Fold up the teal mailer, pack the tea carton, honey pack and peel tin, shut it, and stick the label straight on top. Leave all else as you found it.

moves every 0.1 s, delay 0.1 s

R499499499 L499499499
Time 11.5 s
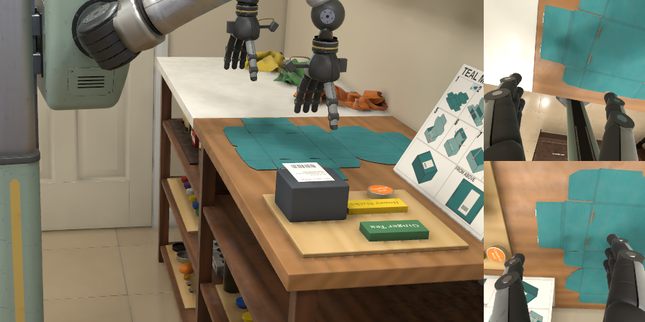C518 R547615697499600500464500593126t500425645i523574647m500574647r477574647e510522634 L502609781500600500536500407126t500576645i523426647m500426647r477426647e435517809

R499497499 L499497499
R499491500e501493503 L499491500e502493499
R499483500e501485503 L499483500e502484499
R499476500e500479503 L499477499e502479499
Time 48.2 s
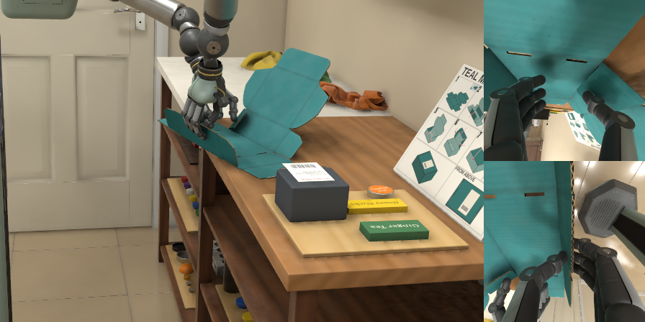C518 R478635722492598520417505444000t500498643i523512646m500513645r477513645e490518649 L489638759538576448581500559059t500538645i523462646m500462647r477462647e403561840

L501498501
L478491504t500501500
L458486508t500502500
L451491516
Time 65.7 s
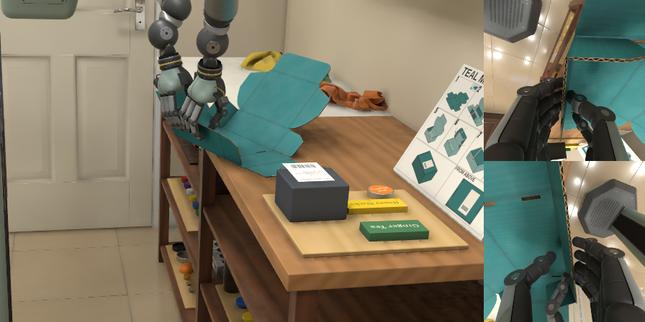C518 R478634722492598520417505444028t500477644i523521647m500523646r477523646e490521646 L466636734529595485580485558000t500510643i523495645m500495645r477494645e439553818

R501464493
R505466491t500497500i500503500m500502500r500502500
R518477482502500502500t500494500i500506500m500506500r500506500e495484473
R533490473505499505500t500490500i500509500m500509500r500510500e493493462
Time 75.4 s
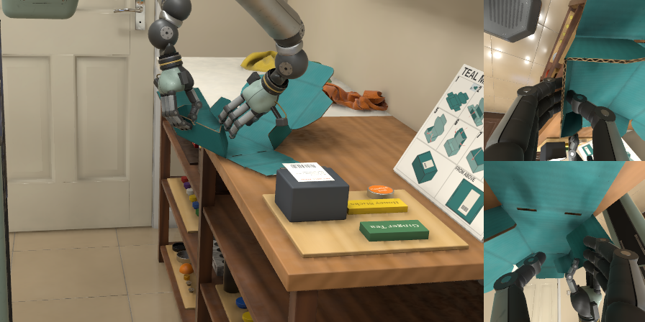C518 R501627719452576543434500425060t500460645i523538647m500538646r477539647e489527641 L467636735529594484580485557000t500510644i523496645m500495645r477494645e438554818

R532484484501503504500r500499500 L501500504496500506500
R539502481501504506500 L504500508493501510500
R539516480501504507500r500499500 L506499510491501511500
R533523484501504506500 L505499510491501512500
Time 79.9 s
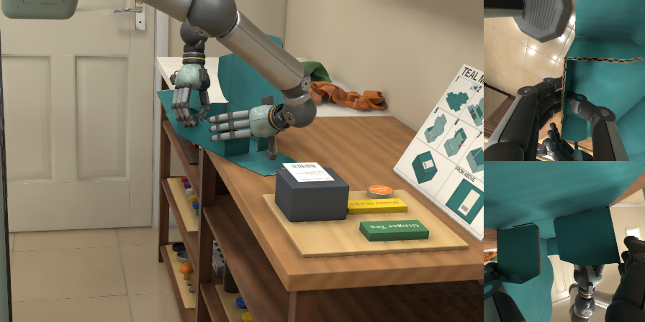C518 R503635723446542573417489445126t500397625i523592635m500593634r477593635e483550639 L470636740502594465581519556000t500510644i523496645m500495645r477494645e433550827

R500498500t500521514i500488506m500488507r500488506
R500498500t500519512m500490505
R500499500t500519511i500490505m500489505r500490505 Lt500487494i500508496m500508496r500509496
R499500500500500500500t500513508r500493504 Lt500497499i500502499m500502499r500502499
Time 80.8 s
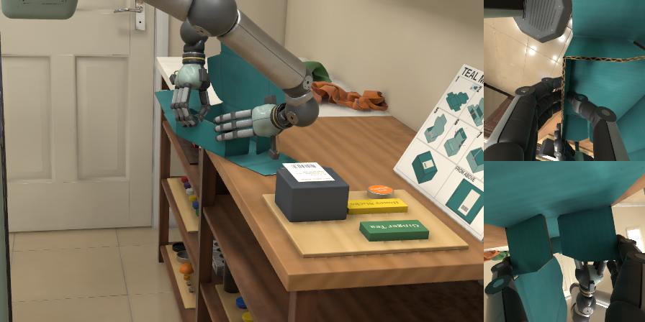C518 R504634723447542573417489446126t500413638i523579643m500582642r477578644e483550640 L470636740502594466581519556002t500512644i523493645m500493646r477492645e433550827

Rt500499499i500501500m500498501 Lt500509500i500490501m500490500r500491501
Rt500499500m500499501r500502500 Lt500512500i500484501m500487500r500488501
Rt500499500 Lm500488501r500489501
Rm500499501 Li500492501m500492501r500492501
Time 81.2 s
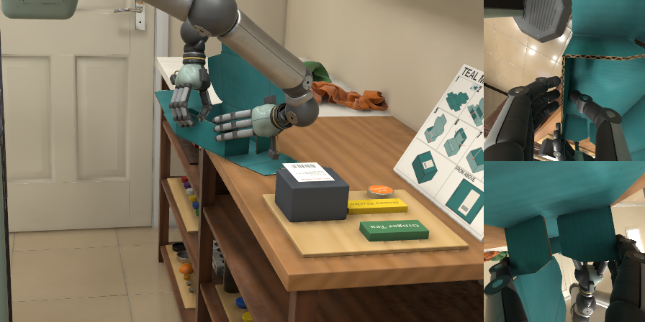C518 R504634723446542573417489446126t500411636i523580643m500582641r477580643e483550640 L470636740502594466581519556020t500520644i523482646m500483646r477483646e433550827

Rt500501500
Rm500499501 Lr500498500
Rt500501500i500501500r500501499
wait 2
R499499500m500498501
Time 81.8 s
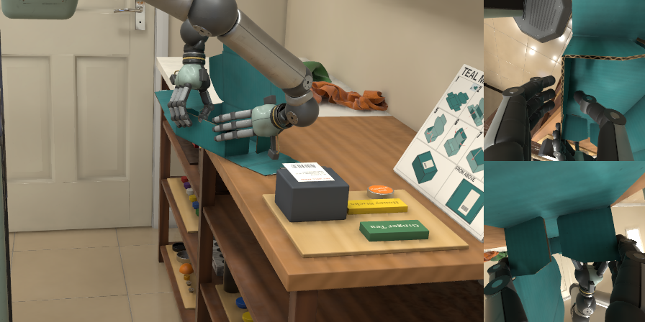C518 R504634724446542573417489445126t500410635i523581642m500584641r477581643e483550641 L470636740502594466581519556029t500524644i523477647m500478647r477477647e433550827

R500499500
R500499501
R500499501 L499497501
L498486505
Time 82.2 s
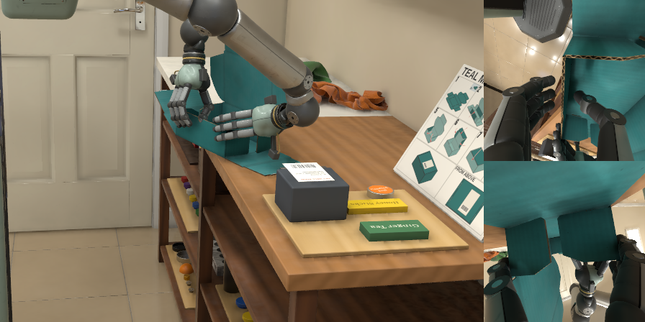C518 R504634724446542573417489445126t500410635i523582642m500584641r477581642e483550641 L470636740502594466581519556029t500525644i523477647m500478647r477477647e433550827

L498474509
R499499500i500499500 L498468511
L497468513t500502501i500498500m500497500r500498500
L489473518t500506501i500494500m500494500r500494500
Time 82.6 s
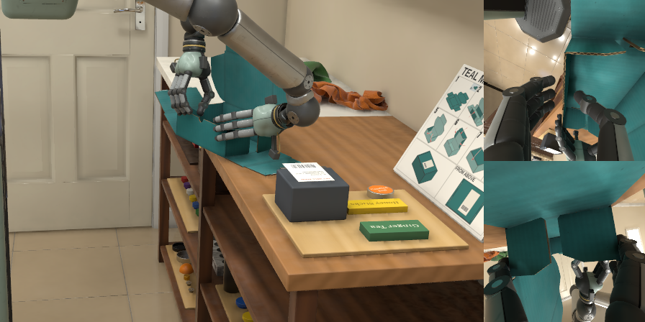C518 R505634724446542573417489445126t500410635i523582642m500584641r477581642e483550641 L470626743502594465581519556029t500525644i523477647m500478647r477477647e431545830

L483478524500499500500t500509500i500491500m500491500r500491500
L480481527497494500500t500511500i500489500m500489500r500489500
L478481528493488499500t500511500i500490500m500489500r500489500
L477482529487481499500
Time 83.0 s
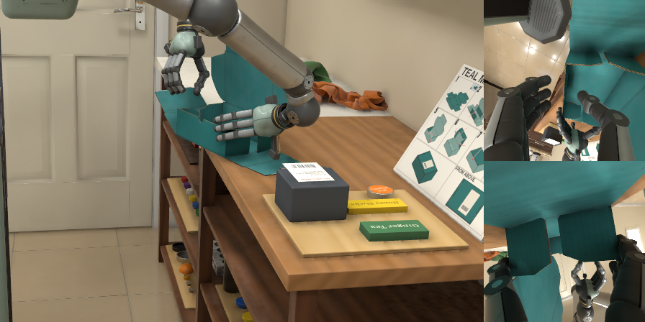C518 R505634724446542573417489445126t500410635i523581642m500584641r477581642e483550641 L464616753504593464579519559045t500532645i523469647m500469647r477469647e422539840

L478484529483475499500m500496500
L480488531480473500500
L482492534479474501500
L485500536477475502500
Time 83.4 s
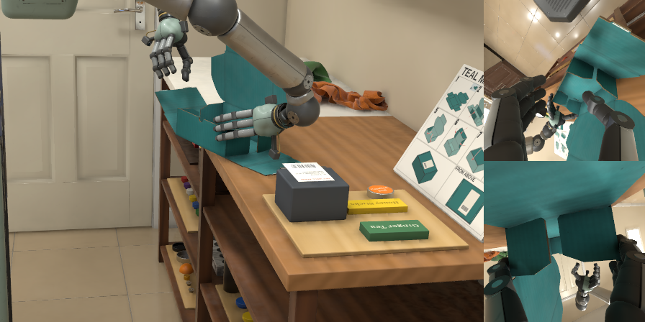C518 R505634724446542573417489446126t500410635i523581642m500584641r477581642e483550641 L456609766519583447555535576059t500539645i523463647m500462647r477462647e388534854

L488506536476476503500
L490510537475478504500
L492513536475480504500
L492514536474481505500
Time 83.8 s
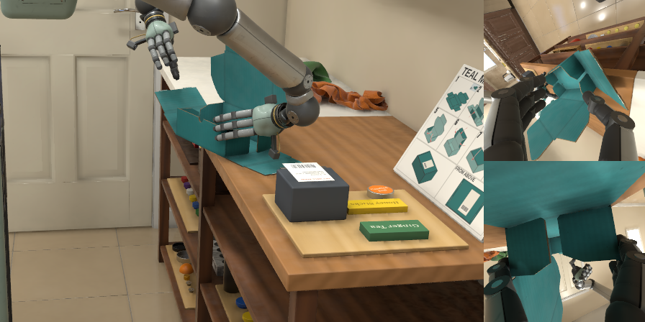C518 R504634724446542573417489445126t500410635i523581642m500584641r477581642e483550642 L451610783537563432523565572059t500539645i523463647m500462647r477462647e363525855

L491515535472482505500
L492519532471484506500
L493525527471486506500
L496532517476490505500
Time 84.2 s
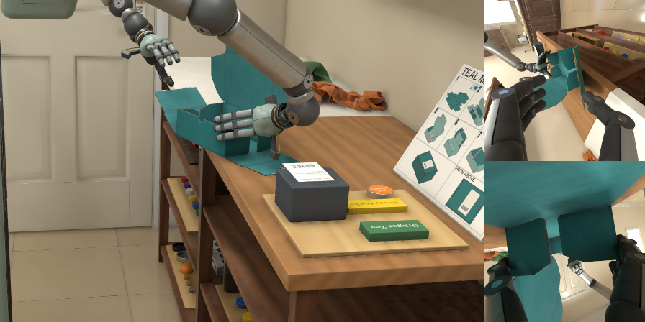C518 R504634724446542573417489446126t500410635i523581642m500584641r477581642e483550642 L449617798552538423498590543060t500539645i523463647m500462647r477462647e361526854

L498537507483494504500e525542496
L500538499491496502500
L502534496
L501522496
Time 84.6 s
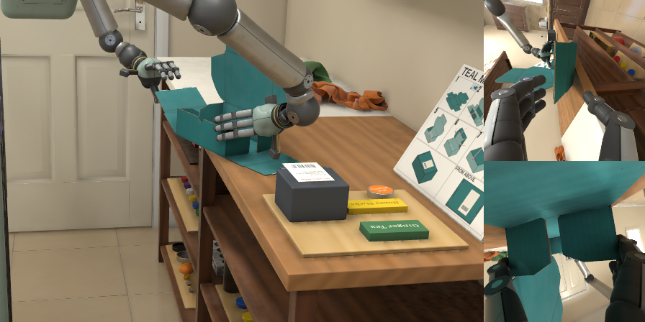C518 R505634724446542573417489446126t500410635i523581642m500584641r477581642e483550642 L448632804558521421488598517060t500539645i523463647m500462647r477462647e370543852

hold
hold
hold
hold
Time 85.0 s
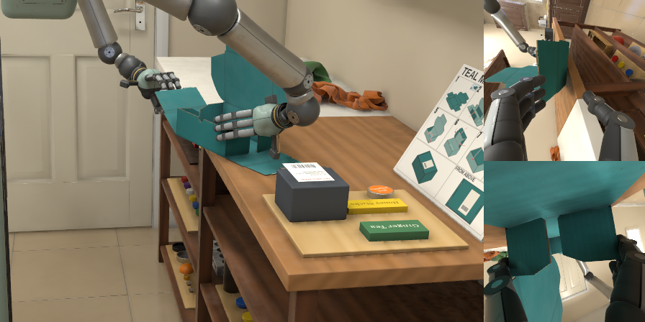C518 R505634724446542573417489445126t500410635i523581642m500584641r477581642e483550642 L448638803558521421488598517060t500539645i523463647m500462647r477462647e372549851

hold
R500500498 L500499498
hold
L500499498
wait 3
R499499498m500499500
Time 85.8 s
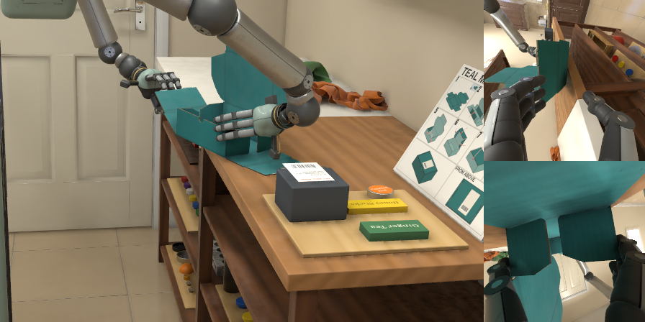C518 R505634724446542573417489446126t500410635i523581642m500584641r477581642e483550642 L449638803558521422488598517060t500539645i523463647m500462647r477462647e372548851

Rt500499500m500501500
Rt500499499i500501499m500501499r500501499
Rt500499499i500502499m500501499r500502499
Rt500499499i500502499m500501499
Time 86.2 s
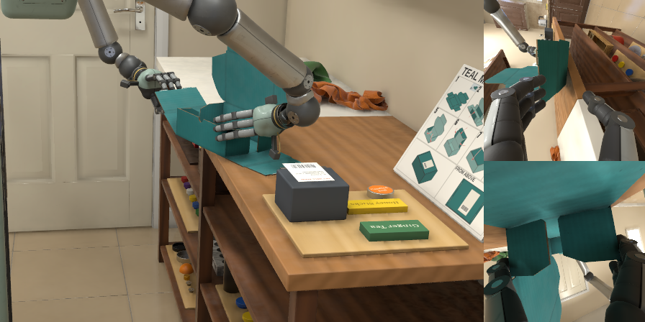C518 R505634724447542573417489446126t500408634i523582642m500586640r477582642e483550642 L449638803558521422488598517060t500539645i523463647m500462647r477462647e372548851

Rt500497497i500504498m500503498r500504498
Rt500496497i500503498m500504498r500503498
Rt500496497m500503498r500503498
Rt500497498i500501499
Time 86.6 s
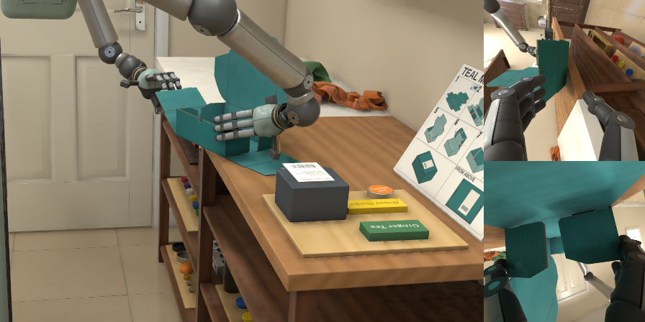C518 R505634724446542573417489446126t500405632i523585640m500590637r477585640e483550642 L449638803558521422488598517060t500539645i523463647m500462647r477462647e372548851

Rt500499498m500500499
hold
hold
Rt500500501
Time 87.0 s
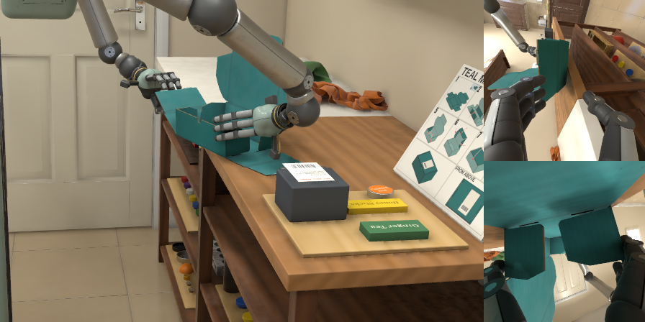C518 R505634724446542573417489446126t500403629i523586639m500590636r477586639e483550642 L449638803558521422488598517060t500539645i523463647m500462647r477462647e372548851

Rt500499500i500499501m500498501r500498501
Rt500503502i500497501m500496502r500496502
Rt500505504i500497502m500496503
Rt500504502i500498501m500497501 L500500498
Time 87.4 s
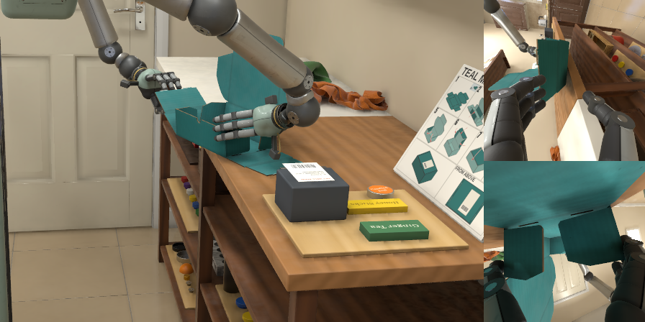C518 R505634724446542573417489446126t500403629i523585639m500589637r477584640e483550642 L449638803558521422488598517060t500539645i523463647m500462647r477462647e372548851

Rt500503502m500498501 L504503490
Rt500501501i500498501r500499501 L508507482
L509509478500499500500
Rt500501501m500499501 L510505477
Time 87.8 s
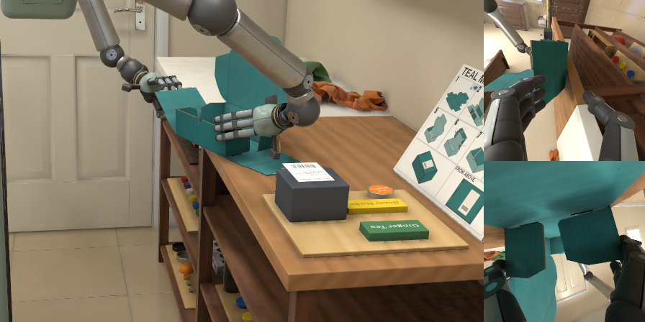C518 R505634724447542573417489446126t500404630i523585640m500588637r477582641e483550642 L451640798559521422488598517060t500539645i523463647m500462647r477462647e374551850

Rt500501501i500499501 L515488474500499500500
L521472472
Rt500500501m500499501r500501500 L520470474
Rt500499500 L517476477
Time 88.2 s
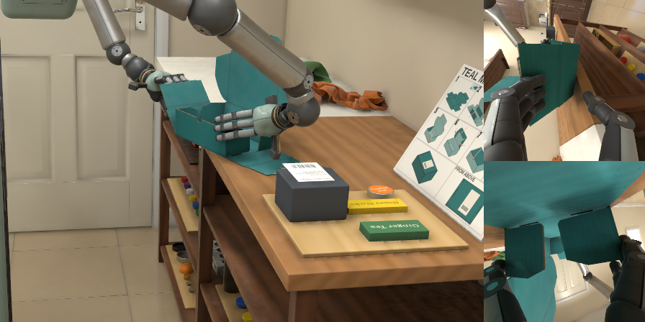C518 R505634724447542573417489446126t500404630i523585640m500588637r477582642e483550641 L458634787560520422488598516060t500539645i523463647m500462647r477462647e375550850

Ri500499500r500501499 L517481478
Rt500501500 L518485478500500501500
L518488477502500502500
Rt500501500m500499500 L516491479505500504500
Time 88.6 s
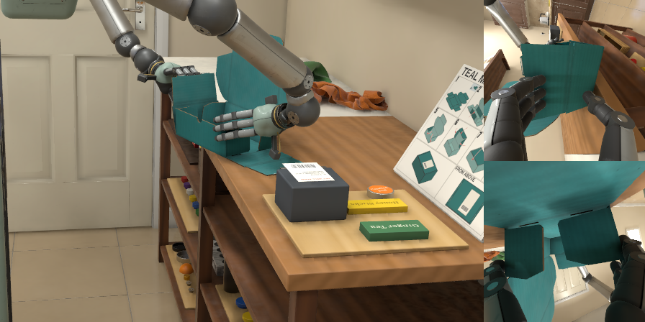C518 R505634724447542573417489446126t500402630i523584640m500588638r477583641e483550641 L466627777559521422487598517059t500539645i523463647m500462647r477462647e377548851

Rt500501501i500501500 L514493480508500506500e513493502
Rt500504503i500499500m500498501r500499500 L512495483510500508500
Rt500507506i500497502m500496503r500497502 L510497486512500510500i500499500
Rt500509506i500495502m500495503r500496502 L508499489514500512500
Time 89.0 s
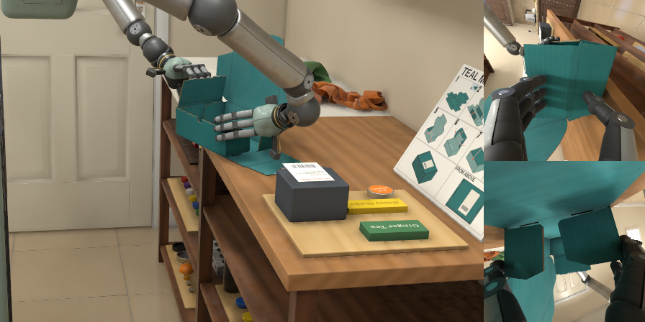C518 R505634724446542573417489446126t500403630i523585640m500588637r477582641e483550642 L472625769557537426477593529059t500539645i523463647m500462647r477462647e382545852

L506499490515500513500
Rt500505504 L505500492516500513500m500499500
Rt500501501i500499501m500497502 L503500495511500509500
Ri500499501r500501500 Lm500499500
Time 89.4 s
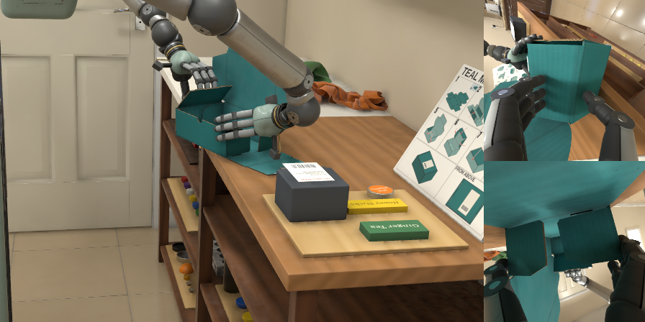C518 R505634723447542573417489446126t500407633i523582641m500586639r477579643e483550641 L474625766548561437463579549059t500539645i523462647m500462647r477462647e387542852

Rt500500499i500500501
Rt500499499m500498501r500502499 Lm500499500
Rm500499501 Lr500501500
Ri500499500
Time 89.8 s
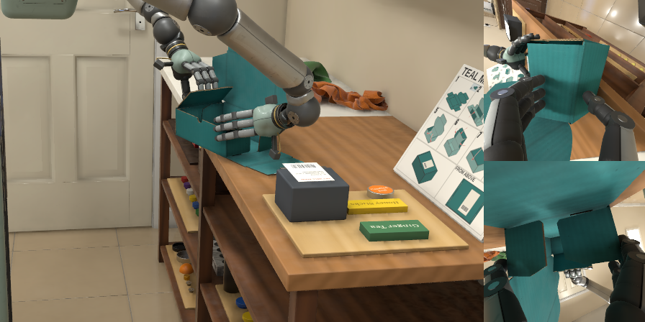C518 R505634723446542573417489445126t500406632i523584641m500586639r477581642e483550642 L474625766547563438462578550060t500539645i523461647m500462647r477461647e389541852

Ri500498501m500498501 L501501498501500501500t500502500i500499500m500499500r500499500
Rt500505504m500497502r500498501 L504505497504500503500
Rt500507505i500496502m500495503r500496502 L506508496507499506500t500501500i500500499m500500501r500501500
Rm500496502 L505508496510499509500i500501500m500501500
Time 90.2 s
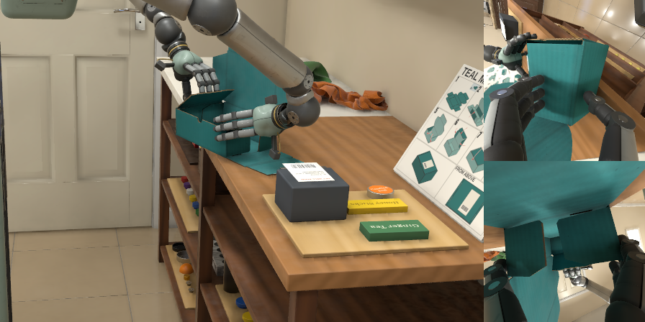C518 R505634723446542573417489445126t500406632i523583641m500586639r477580642e483550642 L475627765546567441459575553062t500540645i523460647m500461646r477460647e390542851

L503507496512500510500t500498500i500502500m500503500r500503500
Rt500503502i500498501r500499501 L503506496513500511500t500497500m500502500r500501500
Rt500501501i500499501m500499501r500501500 L502506495514500512500t500491499i500504500m500504500r500504500
Rt500500499 L502506495515500512500t500483497i500509499m500509499r500509499e546496485
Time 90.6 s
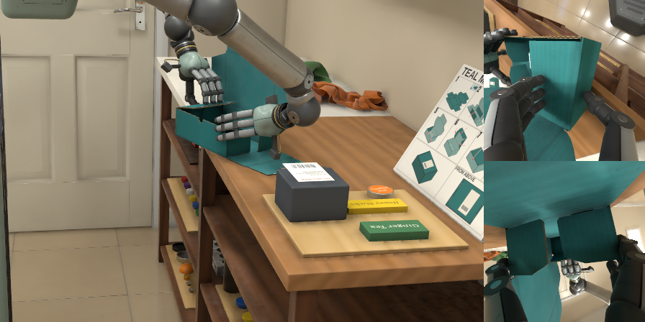C518 R505634723447542573417489446126t500408634i523581642m500584640r477578644e483550641 L477631764535582454450558564060t500539645i523462646m500461647r477461647e401542849

Rt500499499i500500501r500502499 L502507496515500512500t500483497i500510499m500510499r500510499e549494481
Ri500499500m500499500 L502508497514500512500t500487497
Ri500499500 L501507496513500511500t500491499i500507500m500507500r500506500
Rm500500499 L500506496510500509500t500498500i500503500m500503500r500503500
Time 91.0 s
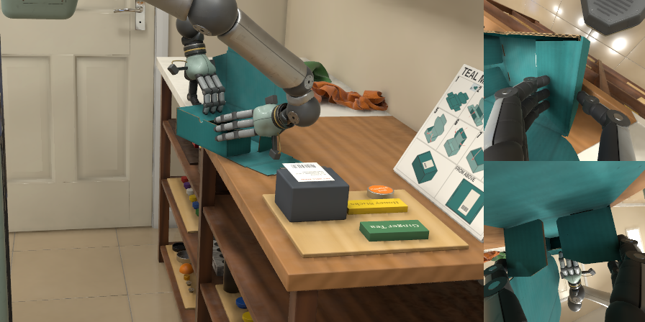C518 R505634723446542573417489446126t500406632i523582642m500585640r477580643e483550641 L477634764520594474442533575040t500527643i523470646m500469646r477470646e420540841

Rt500502501m500500501 L500506497507500507500t500500501
Rt500504503i500498501m500499501r500499501 L499506498506500506500
Rt500505503i500497501m500497502r500498501 L499506498506500505500t500497500i500502500m500502500r500502500
Rt500504503 L498505499505500504500m500501500
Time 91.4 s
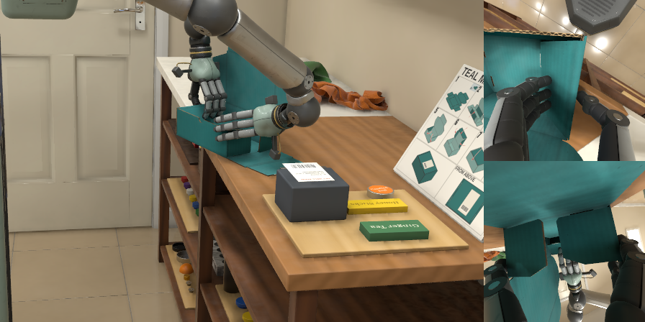C518 R505634723446542573417489446126t500407633i523582642m500585640r477580643e483550641 L477636764512598485440519578039t500528644i523472646m500472646r477472646e431540833

Rt500503502i500499501m500498501 L497504500504500504500
Rt500502502 L497504500504500504500t500497500m500501500
L497505501503500503500t500497500m500502500
Rt500501501m500499501r500501500 L497504501502500502500i500502500r500502500
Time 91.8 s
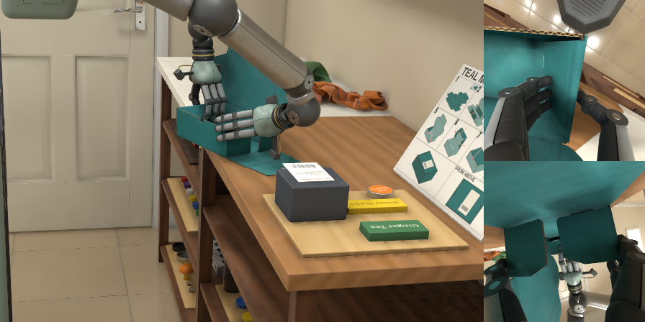C518 R505634723447542573417489446126t500407633i523582642m500585640r477578644e483550641 L477637764507599492439510579036t500526644i523473646m500472646r477473646e436540828

Rt500501500i500499500r500501499 L496503501502500502500m500502500
Rm500499500r500502499 L496503501502500502500t500498500i500503500m500502500r500503500
Rt500500501m500499500 L496503501502500502500t500498500m500502500
L497502501t500498500m500502500
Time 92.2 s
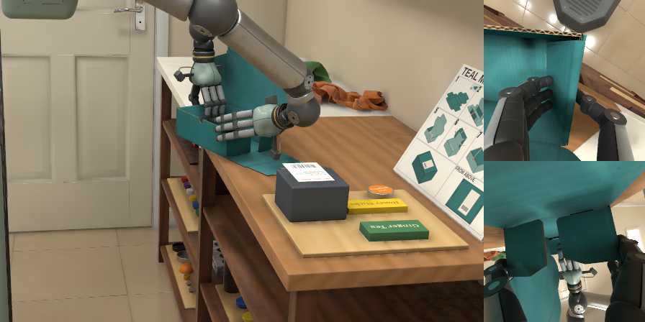C518 R505634723446542573417489446126t500407633i523582642m500585640r477579643e483550641 L476638764504600495439507579032t500524644i523475646m500474646r477474646e437540826

Rt500503502i500499501m500499501r500499501 Lt500498500i500502500m500503500r500502500
Rt500503501r500499500 Lr500502500
Rt500503502i500498502m500498502r500498501 L497501501498500499500t500498500i500502500
Ri500498501 L496501502494500496500i500502500r500502500
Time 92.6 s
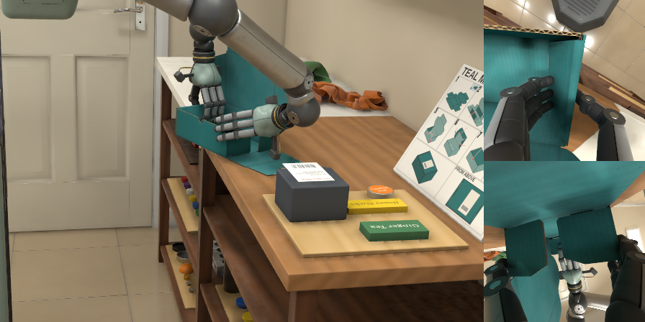C518 R505634723446542573417489446126t500407633i523582642m500585640r477579644e483550641 L476638765504600495439506579029t500522644i523476646m500476646r477476646e438540826

Rt500501501m500498501 L496500503491500493500t500498500i500503500m500503500r500503500
L495499503489500491500t500497500r500504500
Ri500499500r500501500 L495499503488500490500t500496499i500505499m500504499
L496499504488500490500t500495499i500505499m500505499r500505499
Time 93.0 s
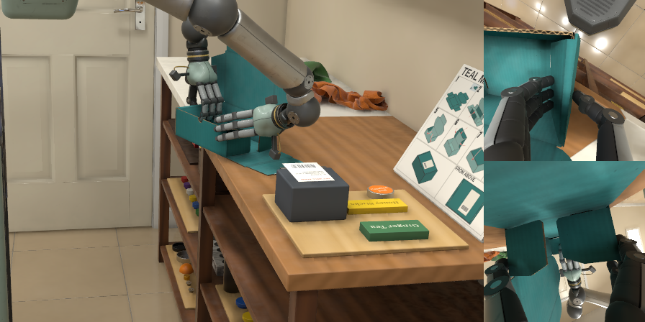C518 R505634724446542573417489446126t500407633i523581642m500584640r477578644e483550641 L475638765514597482440523577027t500521644i523476646m500476646r477476646e428541834

L496499504489500490500t500494498i500506499m500506499r500506499
Ri500501500 L496499503489500490500t500494498i500506499m500506499
L497499503490500491500t500493498i500506499m500506499r500506499
L498498502494500495500t500493498i500506499m500506499r500506499
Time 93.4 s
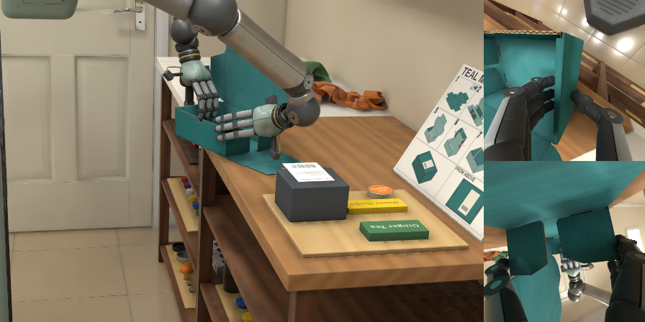C518 R505634724446542573417489446126t500407633i523581642m500584640r477579644e483550641 L474638767526590466444543571022t500518643i523479646m500479646r477479646e413543844

L500498500t500492498i500506499m500506499r500506499
L500499499499500499500t500492497i500507498m500506498r500507498
L500499498t500491497i500507498m500506498r500507498
Lt500490497i500507498m500507498
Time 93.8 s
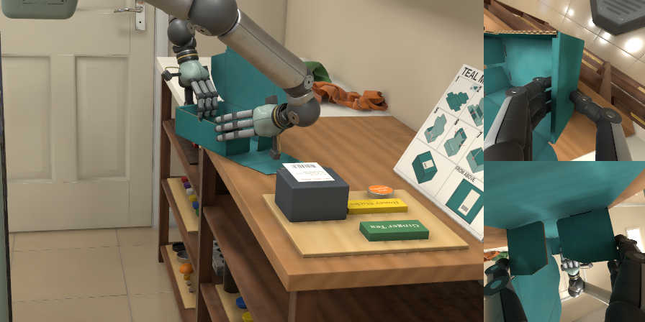C518 R505634724447542573417489446126t500407633i523582642m500584640r477579644e483550641 L474638767529588463446547570018t500517643i523481646m500481646r477481646e408544846

Lt500489497i500507498r500507498
Lt500488496i500508498m500507498r500508498
Lt500487495m500508497r500508497
R498499500 Lt500486495i500509497m500509497r500509497
hold
Lt500485494i500510497m500509497r500510497
Lt500484493i500510496r500510496
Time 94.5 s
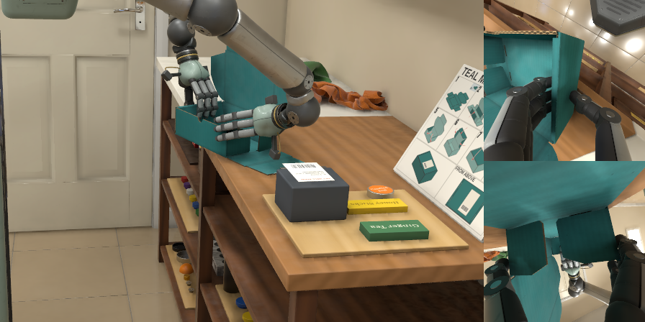C518 R505634724447542573417489446126t500407633i523582642m500584640r477579644e483550641 L474638767529588463446547570017t500516643i523482646m500482646r477482646e408544846

hold
Lt500482492i500510496m500510496r500510496
hold
L499499499498500498500
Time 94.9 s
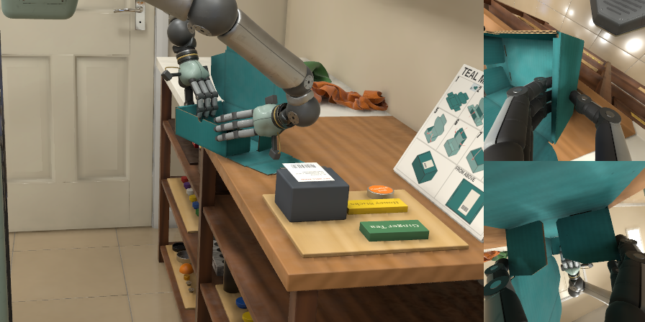C518 R505634724447542573417489446126t500407633i523582642m500584640r477579644e483550641 L474638767529588463446547570016t500516643i523483646m500483646r477483646e408544846

L499499500496500497500t500480491i500511496m500511496r500511496
L498499501495500496500
L498499501495500495500t500479490i500512495m500512496r500512495
L498499500496500496500
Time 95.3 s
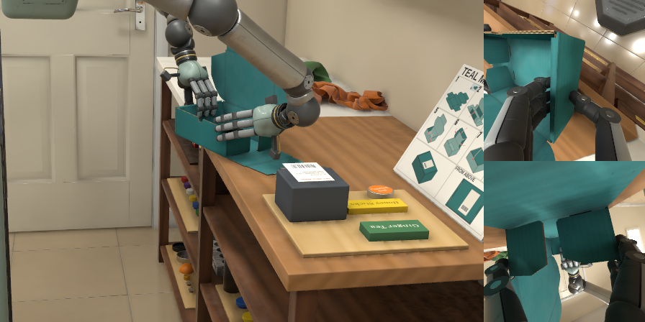C518 R505634724447542573417489446126t500407633i523582642m500584640r477579644e483550641 L474638767532585458448553567016t500515643i523482646m500482646r477482646e405544847

hold
Lt500481492i500514495m500513495r500514495
L500499499499500499500
hold
hold
